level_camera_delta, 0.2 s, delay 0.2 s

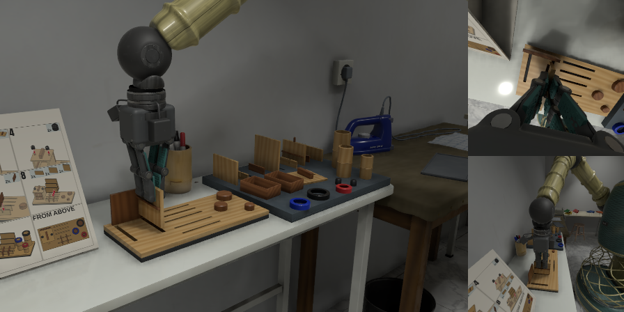R -142 285 768, 0 100 1, 76 -1 65, 6. Camera 377, 1 28 96, 100 -2 0

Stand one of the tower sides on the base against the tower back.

R501501503503500504494
